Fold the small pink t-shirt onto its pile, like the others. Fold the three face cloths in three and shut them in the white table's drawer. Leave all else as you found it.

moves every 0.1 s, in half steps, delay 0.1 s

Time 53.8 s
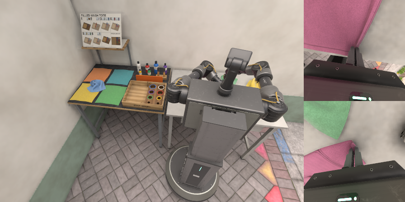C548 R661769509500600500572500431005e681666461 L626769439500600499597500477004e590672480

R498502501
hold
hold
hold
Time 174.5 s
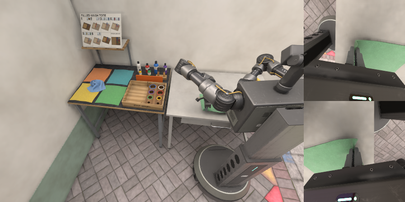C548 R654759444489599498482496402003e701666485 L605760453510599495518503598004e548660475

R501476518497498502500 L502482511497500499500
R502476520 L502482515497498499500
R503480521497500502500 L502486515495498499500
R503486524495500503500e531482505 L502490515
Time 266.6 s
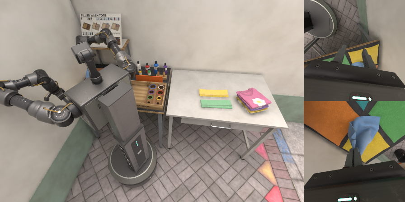C548 R332707556486599501564510424003e403629550 L310715455498598518423487563048e279628395

R514444485498500501500e519448489
R509458488e514460489
R507474491
R502488496
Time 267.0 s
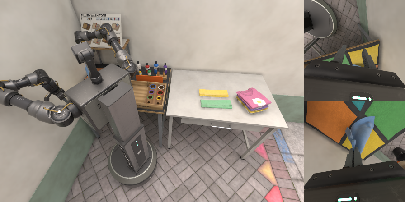C548 R335698553485599501564510424003e406621548 L310715455497598518423487563048e279628395

R500494500
hold
hold
hold
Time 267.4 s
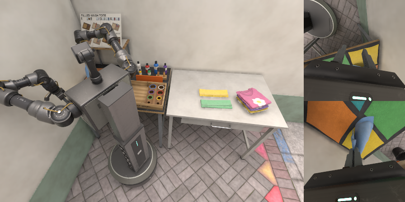C548 R335697553485599501564510424003e406620548 L310715455497598518423487563048e279628395

hold
hold
hold
hold
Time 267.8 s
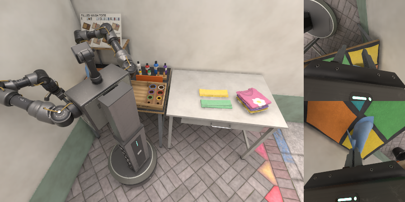C548 R335697553485599501564510424003e406620548 L310715455497598518423487563048e279628395

hold
R500498500 L500496500
R500490500e501490502 L500488500e500490500
R500476500e501476502 L500478500e500476500
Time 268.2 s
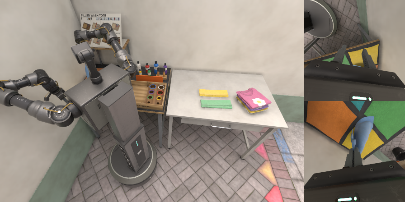C548 R335696553485599501564510424003e406620548 L310714455497598518423487563048e279627395

R502464499e501464502 L502466499e500464500
R502454499e502456499 L502454499e502456499
R502444499e502450496 L502444499e502450496
R500450500e502456499 L500452500e501456497
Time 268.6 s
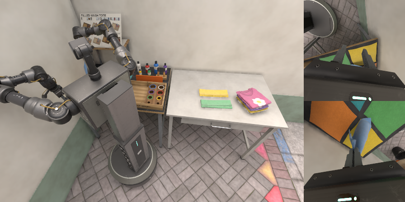C548 R335687553485599501564510424003e406611548 L310704455497598518423486563048e279618394

R500458500e500460500 L500460500e500460500
R500460500e500460500 L500460500e500460500
R500462500e500460500 L500460500e500460500
R500460500e501460502 L502460499e500460500
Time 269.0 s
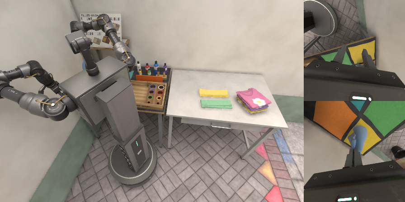C548 R335678553485599501564510424003e406602548 L310696455497598518423487563048e279610394

R500456500e501458502 L502456499e500458500
R500456500e501456502 L502456499e500458500
R500458500e501456502 L500458500e500458500
R500456500e500456500 L500458500e500456500
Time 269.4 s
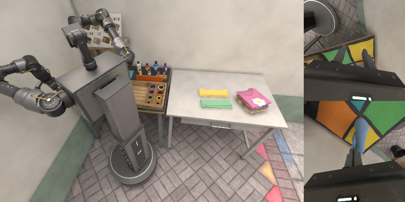C548 R335669553485599501564510424003e406593548 L310687455497598518423487563048e279601394

R500456500e500456500 L500456500e500456500
R502456499e501456502 L500456500e500456500
R502456499e501456502 L500456500e500456500
R500458500e501458502 L500460500e498458501
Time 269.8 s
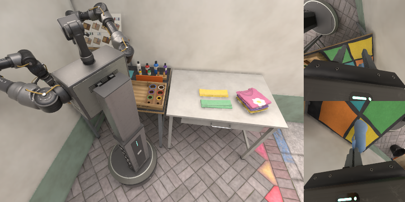C548 R335660553485599501564510424003e406584548 L310678455497598518423487563048e279592394

R500468500e499462503 L502468499e498464504
R500482500e499476503 L502482499e498480504
R500494500 Le501490502
hold
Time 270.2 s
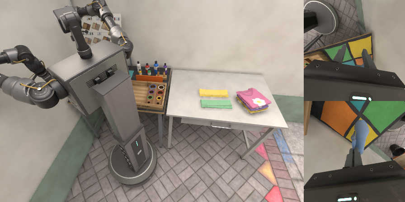C548 R335656553485599501564510424003e406579548 L311674455497598518423487563048e279587395

hold
L500498500
hold
hold
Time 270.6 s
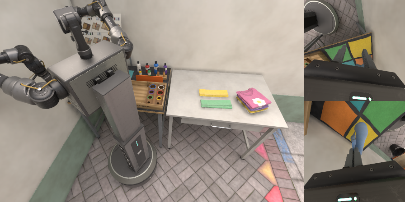C548 R335656553485599501564510424003e406579548 L310673455497598518423487563048e279587395

hold
hold
R504498491501498502500
R508500479
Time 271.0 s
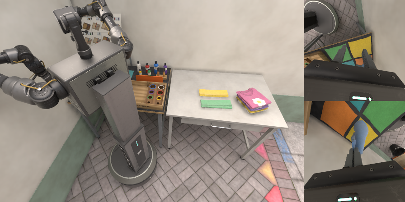C548 R335656553485599501564510424003e407579548 L310674455497598518423487563048e279587395

R514500461500496500500
R518500445500494500500
R522500431500492500500
R526502422500492500500
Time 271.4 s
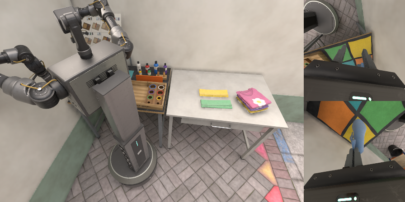C548 R338656542485599501567511427003e409578549 L310673455497598518423487563048e279587395

R529502415498490501500
R531502412498490501500e505490497
R529502413497490499500e500486493
R527502416500490500500
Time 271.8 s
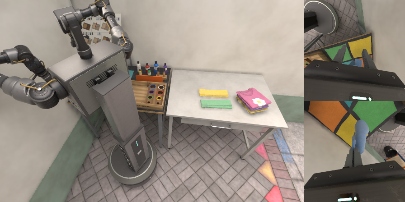C548 R344657525484599499572511431003e411576549 L310673455497598518423487563048e279587395

R525502425500492500500
R522502436498492501500
R514502454497494499500
R510502471
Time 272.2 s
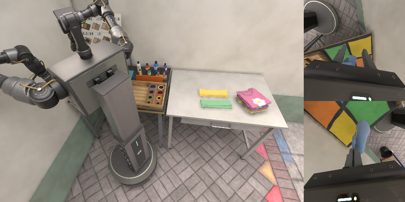C548 R349657511484599498575511435003e409575547 L310673455498598518423487563048e279587395

R505500485
R501498495500498500500
hold
hold
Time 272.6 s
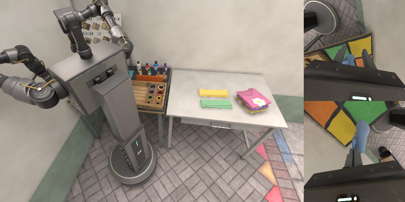C548 R349657509484599498575511435003e408575547 L310673455497598518423487563048e279587395

hold
hold
hold
hold
